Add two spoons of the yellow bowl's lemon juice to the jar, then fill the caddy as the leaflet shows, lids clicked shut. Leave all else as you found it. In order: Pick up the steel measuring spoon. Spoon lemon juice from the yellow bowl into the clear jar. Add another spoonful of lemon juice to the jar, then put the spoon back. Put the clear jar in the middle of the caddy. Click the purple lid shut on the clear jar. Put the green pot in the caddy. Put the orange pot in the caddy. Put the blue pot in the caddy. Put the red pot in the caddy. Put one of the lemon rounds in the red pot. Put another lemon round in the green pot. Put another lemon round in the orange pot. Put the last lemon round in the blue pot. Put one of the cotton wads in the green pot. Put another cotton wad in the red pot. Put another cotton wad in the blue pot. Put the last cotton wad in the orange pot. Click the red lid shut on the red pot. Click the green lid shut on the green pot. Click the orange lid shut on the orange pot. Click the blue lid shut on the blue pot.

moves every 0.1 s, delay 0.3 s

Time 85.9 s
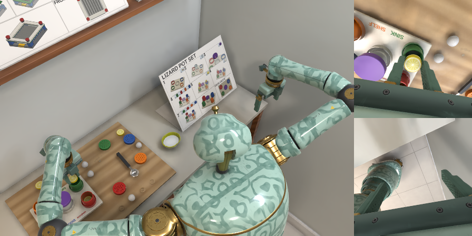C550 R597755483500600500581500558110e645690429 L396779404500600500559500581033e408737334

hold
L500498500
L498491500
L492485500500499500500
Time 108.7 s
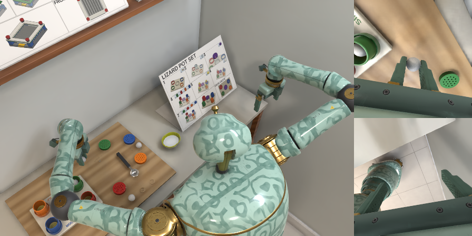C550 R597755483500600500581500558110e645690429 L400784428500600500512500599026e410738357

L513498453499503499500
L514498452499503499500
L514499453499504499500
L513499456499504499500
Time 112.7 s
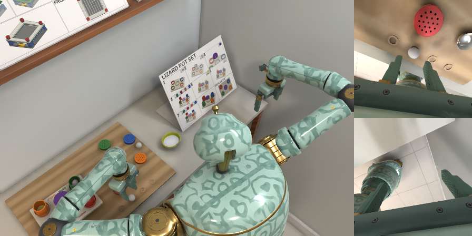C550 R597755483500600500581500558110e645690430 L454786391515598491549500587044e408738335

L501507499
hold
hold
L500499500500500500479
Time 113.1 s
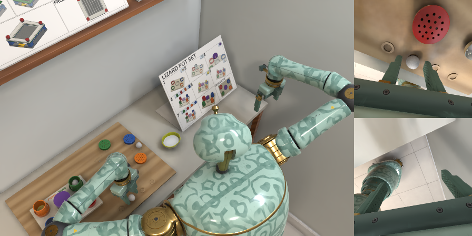C550 R597755483500600500581500558110e645690430 L454794391515598492549500587044e408743334

hold
hold
hold
L500499499
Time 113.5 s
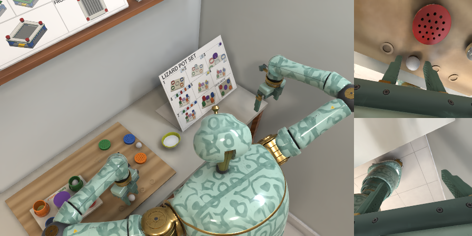C550 R597755483500600500581500558110e645690430 L454795391515598492549500587036e408743334

L497493498500501500496
L493486497
L480482491500503500500
L467482485500506500500
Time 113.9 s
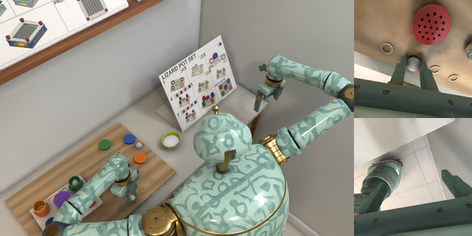C550 R597755483500600500581500558110e645690430 L454795391515598492549500587026e408743334

L459484482500507500500
L456487480499508501500
L455487480499508501500
L455487480499508501500
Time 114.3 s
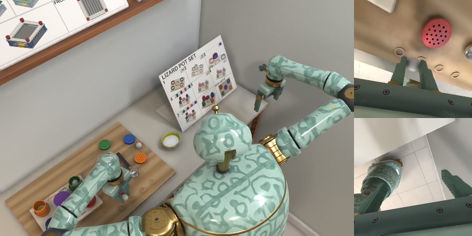C550 R597755483500600500581500558110e645690430 L446788388515598492553499585026e409739326

L455488480499508501500
L455488480500507501500
L454488480500507501500
L454487480499508501500
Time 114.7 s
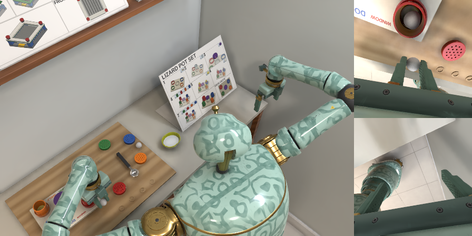C550 R597755483500600500581500558110e645690430 L427782379514598490563499578026e411736313

L455488480499508501500
L455488480500508501500
L455490481500508501500
L458494482499507501500
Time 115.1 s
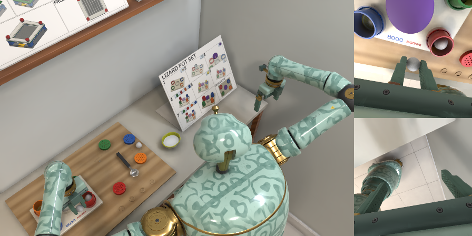C550 R597755483500600500581500558110e645690430 L407777370513598488571499570026e414734307

L471503487499505501500
L485510493
L494508497
hold
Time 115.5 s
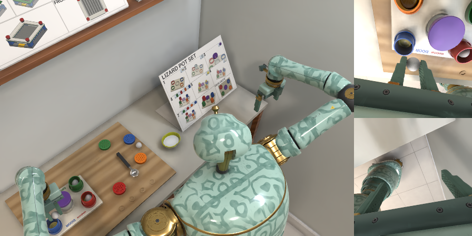C550 R597755483500600500581500558110e645690430 L389773362511598487578499562026e414734306

hold
hold
hold
L501503500
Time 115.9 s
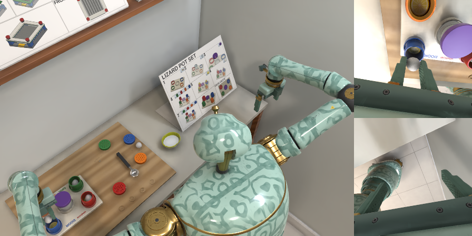C550 R597755483500600500581500558110e645690430 L385776360510599486580500560026e414734306

L501507500
L501511500
L501512500
L501511499
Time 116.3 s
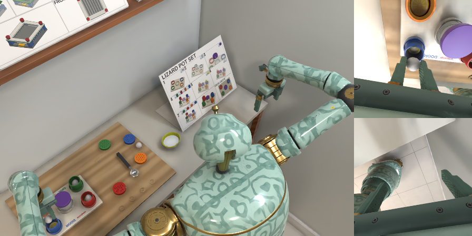C550 R597755483500600500581500558110e645690430 L385776360510599486580500560026e414735306

L500508499500500500511
hold
hold
hold
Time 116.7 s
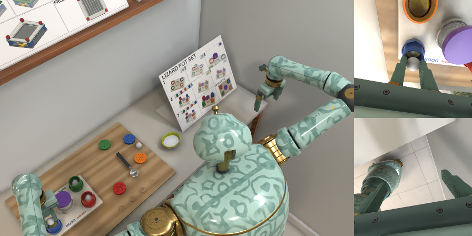C550 R597755483500600500581500558110e645690430 L385781360510599486580500560026e414735305

L500498500
L500490500
L502481502
L510474512501501500500
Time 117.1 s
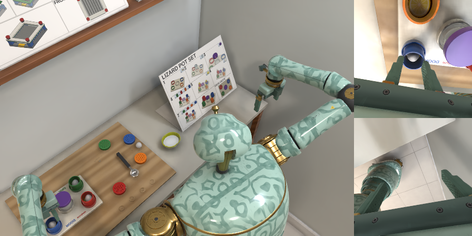C550 R597755483500600500581500558110e645690430 L385782360510598486580500560037e414735305

L519473524
L526484535501501501500
L531498541502500501503
L533505543502500501500
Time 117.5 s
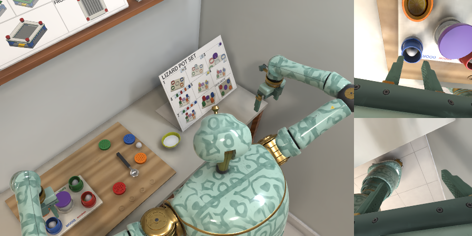C550 R597755483500600500581500558110e645690430 L387775362510599487580500560037e414734307

L534505544502501501500
L534505544502501501500
L534505544502501501500
L534505544503501501500
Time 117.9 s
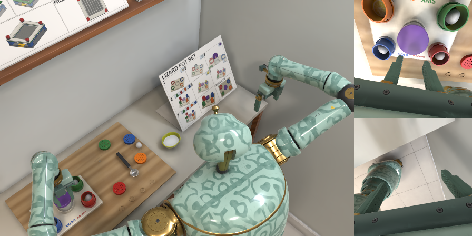C550 R597755483500600500581500558110e645690430 L399772379508599489580500559040e410734317

L534505544503500501500
L534506543503500501500
L533506544503501501503
L533505544503501501500
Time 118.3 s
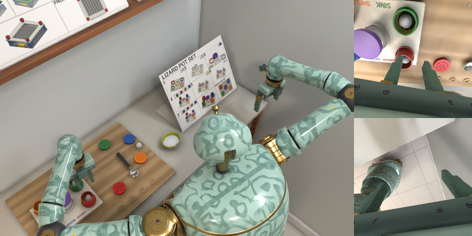C550 R597755483500600500581500558110e645690430 L413774398506599491581500558040e408735333

L533505544e509505546
L534505544503501501500e512507546
L534505544503501501500e516506546
L533505544503500501500e519504545
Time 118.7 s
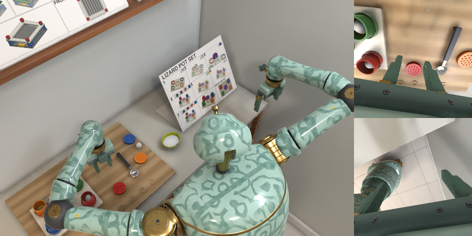C550 R597755483500600500581500558110e645690430 L428777417504600494582500558043e409736352

L533506544503500501500e522504544
L533506544503501501500e525506542
L531507541503501501500e527506539
L523509530e522507528
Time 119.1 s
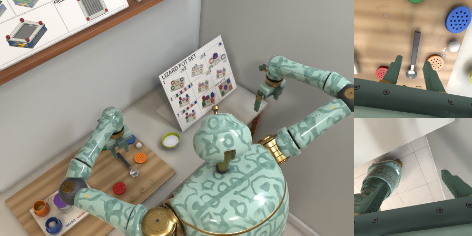C550 R597755483500600500581500558110e645690430 L442779436502600496582500557043e416737372

L514510518502500501500e514508516
L506507509
hold
hold
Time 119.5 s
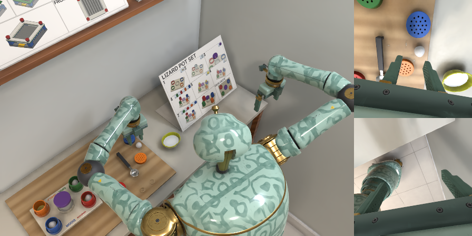C550 R597755483500600500581500558110e645690430 L455782453501600499583500556043e426739388

L500499499
L500500499
L499504500
L499510500
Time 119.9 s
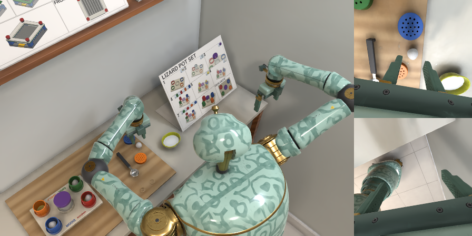C550 R597755483500600500581500558110e645690430 L456784455500600500583500556043e428741390

L500518500
L500524500
L500521500
L500514499
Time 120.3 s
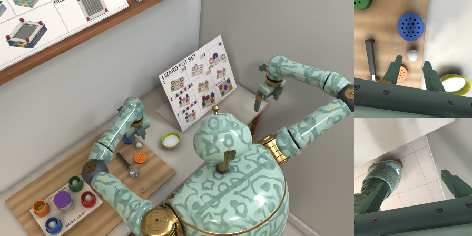C550 R597755483500600500581500558110e645690430 L456786455500600500583500556043e428742389

L500506499
hold
hold
L501500500500500500480
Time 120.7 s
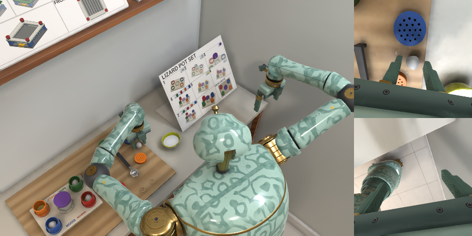C550 R597755483500600500581500558110e645690430 L456795455500600500583500556043e429748389

hold
hold
hold
L499498499
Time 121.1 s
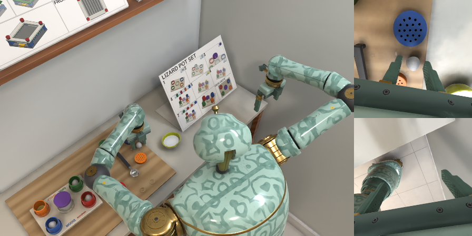C550 R597755483500600500581500558110e645690430 L456795455500600500583500556041e429748389

L497491497500500500497
L492484493
L480482482
L468483471500499500500e476494470
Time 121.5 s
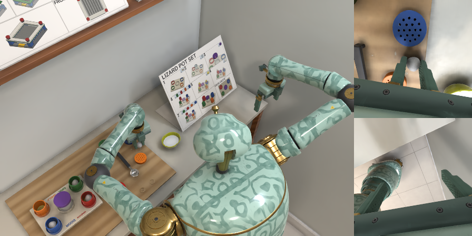C550 R597755483500600500581500558110e645690430 L456795455500600500583500556026e429748389

L462486465500498500500
L460489463
L460489464499499500500
L460488464499498500500
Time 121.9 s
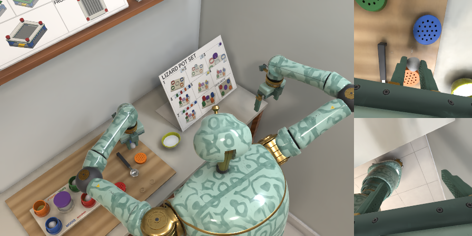C550 R597755483500600500581500558110e645690430 L448788448500600500582500557025e422744381

L459488463
L459489463500498500500e488497459
L459489463e491498461
L459489463499499500500e494496463
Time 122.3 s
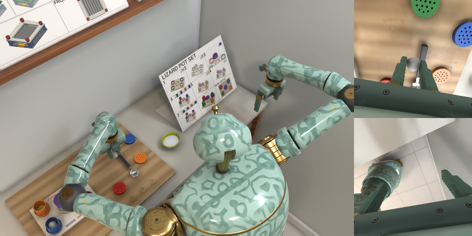C550 R597755483500600500581500558110e645690429 L431783433500600501581500559025e413741364

L459489464499498500500e496495465
L459489464
L460489464499498500500
L460488464
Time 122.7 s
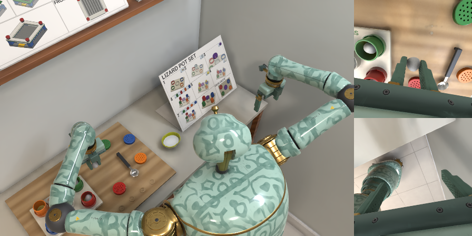C550 R597755483500600500581500558110e645690429 L413778417500600501580500560025e408740346

L460489464
L460489464500498501500
L460489464
L460490465500498500500
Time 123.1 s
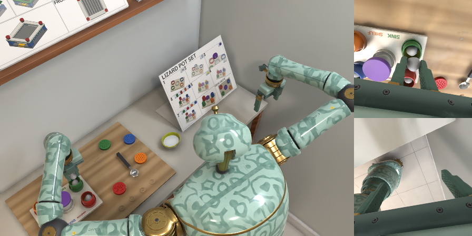C550 R597755483500600500581500558110e645690430 L395774402500600500578499563025e408737333

L462499467499498500500
L467510471
L479517481
L492518492500499501500
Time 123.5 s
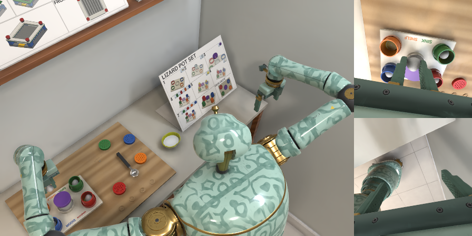C550 R597755483500600500581500558110e645690430 L378769386501600501577499564025e409736324

L499512498
hold
hold
L500500501
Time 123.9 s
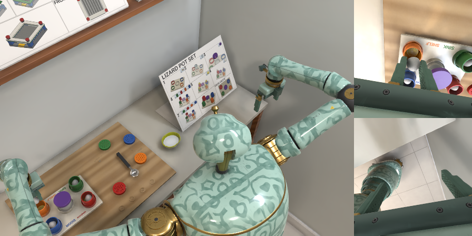C550 R597755483500600500581500558110e645690429 L368775377501600500576499565025e410738321

hold
hold
L500503499
L500506499
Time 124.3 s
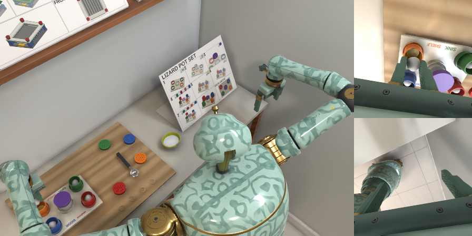C550 R597755483500600500581500558110e645690430 L368776377500600500575500566025e410738320

L500510500
L500512500
L500511500
L500508500500500500511
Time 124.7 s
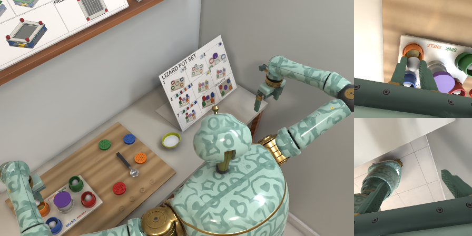C550 R597755483500600500581500558110e645690430 L368778377500600500575500566025e410739320

hold
L501499500
L501491500
L505483501500500500505
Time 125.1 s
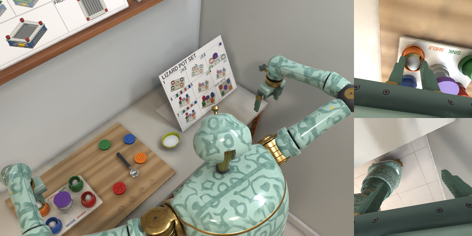C550 R597755483500600500581500558110e645690430 L368782378500600500575500566037e410740320

L519478506
L534478511500499500505
L544486514
L550496516500499500506
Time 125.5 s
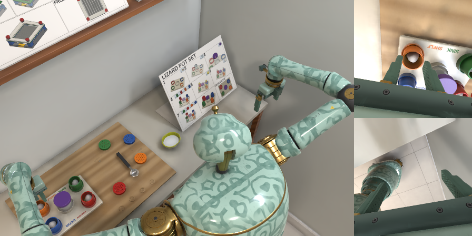C550 R597755483500600500581500558110e645690430 L369779378500600500575500566041e410739320

L552501517500498499500
L552501517500498499505
L553502517
L554502517500499499506
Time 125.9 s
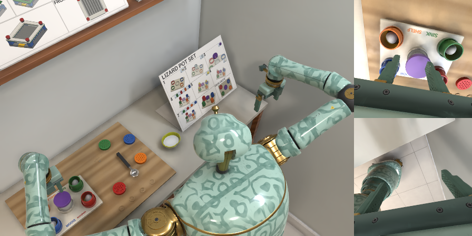C550 R597755483500600500581500558110e645690430 L387773384499600500575501567052e410737318

L553502517500498499500
L552502517500498499505
L553502518
L551504517500499499503e497502531
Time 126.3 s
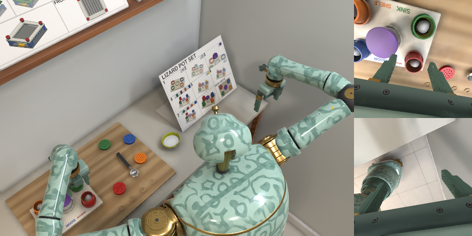C550 R597755483500600500581500558110e645690430 L409774391499600500573501568063e409736321

L544516514e498510527
L534528511500499499500
L519529506
L507523502
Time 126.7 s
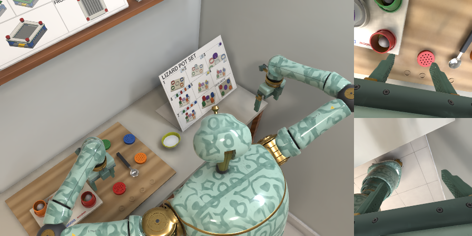C550 R597755483500600500581500558110e645690430 L431775399499600500571501570071e408736332

L502513500501500499500
hold
hold
hold
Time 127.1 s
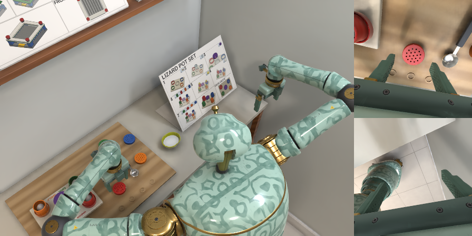C550 R597755483500600500581500558110e645690430 L440786402499600499571501571071e408742339

L500504500
L499509500
L499515500
L500518500
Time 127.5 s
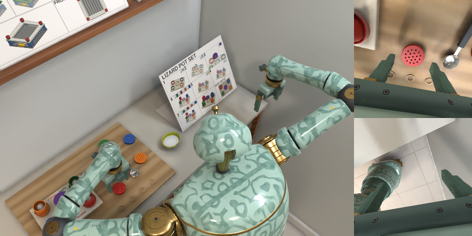C550 R597755483500600500581500558110e645690429 L440787402500600500571500571071e408742338

L500516500
L500511500
L500505500
hold
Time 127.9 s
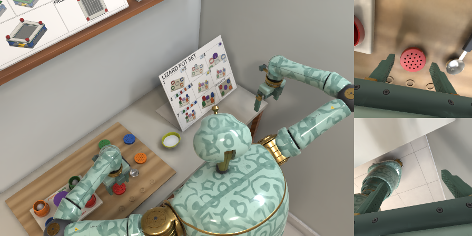C550 R597755483500600500581500558110e645690430 L440793402500600500571500571071e408746338

hold
L500500499500500500460
L500500499500500500460
L500499500500500500460
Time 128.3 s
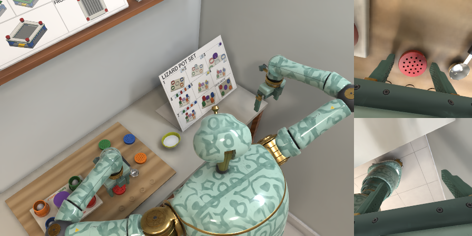C550 R597755483500600500581500558110e645690429 L440797402500600500571500571071e409748337

L500499500500500500490
L500498500500500500490
L500490499500500500490
L500480499
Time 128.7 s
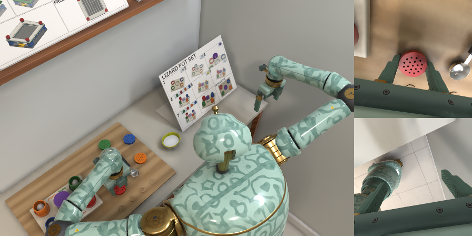C550 R597755483500600500581500558110e645690430 L440797402500600500571500571052e409747337

L495466496
L487458492500499500500
L473468484
L460484477
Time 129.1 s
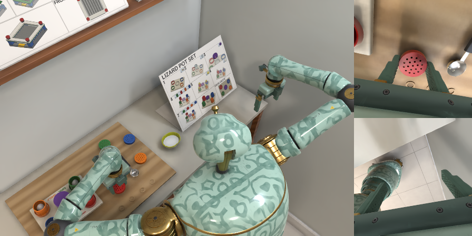C550 R597755483500600500581500558110e645690430 L440792402500600500571500571052e408745337

L453494474
L454498474499499500500
L464499479
L475499486500499501500
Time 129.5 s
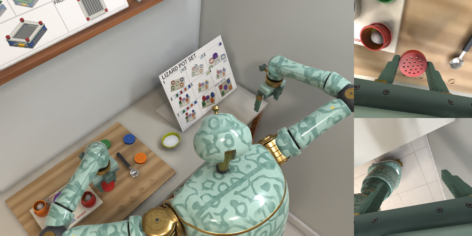C550 R597755483500600500581500558110e645690430 L429779396500600501570499571052e408737327

L487499493
hold
hold
hold
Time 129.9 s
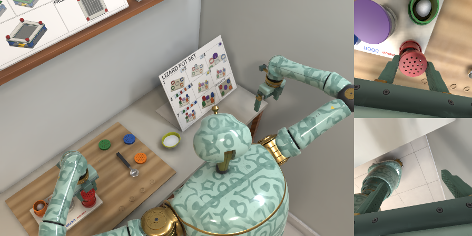C550 R597755483500600500581500558110e645690429 L413779387501600500569499572052e411737316

hold
L501505501
L501509501
L500511501
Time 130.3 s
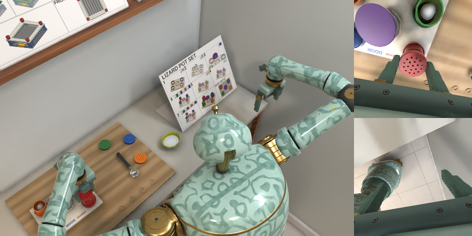C550 R597755483500600500581500558110e645690430 L412779387500600500569500572052e411737315

L500511500
L501509500
L500507500
hold
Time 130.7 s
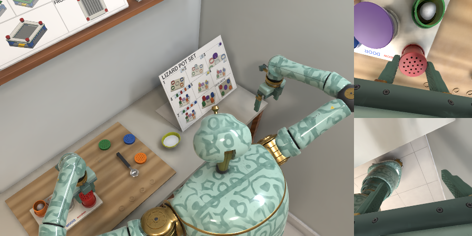C550 R597755483500600500581500558110e645690430 L412782387500600500569500572052e411738315

hold
hold
L500507499
L500511499
